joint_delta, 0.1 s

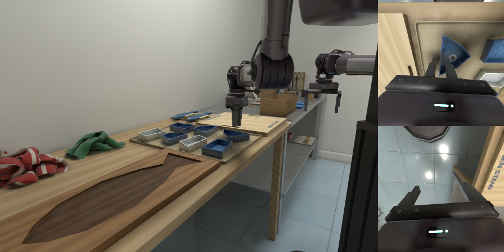R joints -11 1 0 107 13 -96 30, 392 -246 109, 0 0 -100, 68 73 0, 110. L joints -3 1 -15 93 17 -90 33, 426 150 68, 0 0 -100, -56 83 0, 22. Torso joints 836. Base. Camera -477 589 314, 94 -24 -25, -25 -97 -3

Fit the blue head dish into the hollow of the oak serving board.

L498499498493500513501500 B500500500
